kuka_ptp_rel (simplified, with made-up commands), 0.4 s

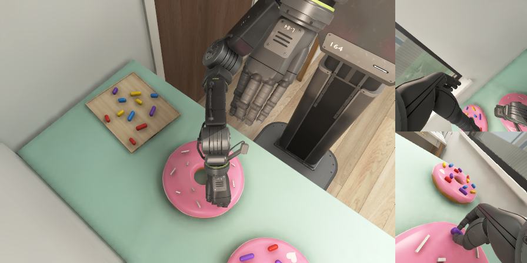R joints 33 25 -41 89 45 -63 -10, 550 -84 866, 0 0 -100, 70 72 0, 2, tips 13 29 104, 14 50 105, 5 38 53, -9 36 47, -18 35 43. L joints 147 -4 -120 72 120 -69 65, 515 -90 1325, 0 0 -100, -100 0 0, 81, tips 13 10 103, 18 -89 104, 3 -90 105, -11 -90 102, -24 -88 86. Torso joints 785. Base. Camera 783 14 1683, -38 -31 -87, -63 77 1

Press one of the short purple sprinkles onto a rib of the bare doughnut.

R: PTP_REL {A1 -0.54, A2 -0.36, A3 -0.31, A4 -1.46, A5 -0.17, A6 1.48, A7 -0.82}
R: GRIP(0.5)
R: SET_thumb({thumb_x 1.7, thumb_y 11.3, thumb_z -5.1})
R: SET_index({index_x 2.5, index_y -10.8, index_z -6.4})
L: PTP_REL {A1 -0.18, A2 -0.06, A3 -0.05, A4 -0.25, A5 -0.01, A6 -0.01, A7 -0.15}
